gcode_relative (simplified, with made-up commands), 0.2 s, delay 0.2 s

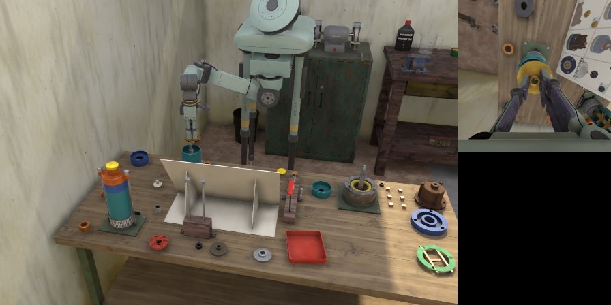R 630 -288 253, 0 1 -100, 98 18 0, 19. Base. Camera 2136 208 1142, -83 -18 -53, -21 98 0

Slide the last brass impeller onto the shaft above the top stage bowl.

G91 G1 X0.6 Y-0.4 Z0.4 A0.0 B0.0 C0.0 S14.3
